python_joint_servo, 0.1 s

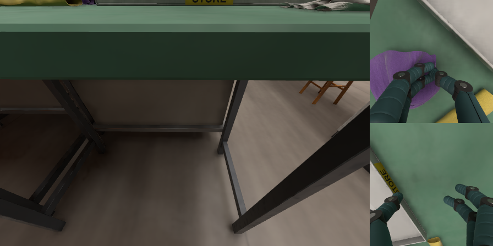R joints 137 52 -84 106 110 -82 -80, 456 -15 66, 4 8 -100, -95 30 -1, 84, tips 0 -61 146, 12 50 147, -12 30 147. L joints 119 57 -76 60 -88 93 -114, 672 259 27, 6 4 -100, -81 -59 -8, 0, tips 0 4 145, 12 -3 148, -12 -1 146. Torso joints 343. Base. Head 0 43. Camera 173 0 9, 73 0 -68, 0 -100 0
right.servo_j([2.393, 0.911, -1.468, 1.855, 1.914, -1.424, -1.397])
right.gripper.move(0.084)
right.move_thumb(0.000, -0.061, 0.146)
right.move_index(0.012, 0.050, 0.147)
right.move_middle(-0.012, 0.030, 0.147)
left.servo_j([2.082, 0.998, -1.325, 1.047, -1.530, 1.630, -1.998])
left.gripper.move(0.000)
left.move_thumb(0.000, 0.004, 0.145)
left.move_index(0.012, -0.003, 0.148)
left.move_middle(-0.012, -0.001, 0.146)
torso.move(0.343)
base.move(0.000, 0.000, 0.000)
head.move(-0.001, 0.748)

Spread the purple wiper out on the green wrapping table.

right.move_middle(-0.012, 0.031, 0.147)
left.servo_j([2.094, 0.995, -1.323, 1.036, -1.528, 1.644, -2.004])
left.move_thumb(0.000, -0.009, 0.139)
left.move_index(0.012, 0.009, 0.142)
left.move_middle(-0.012, 0.008, 0.142)
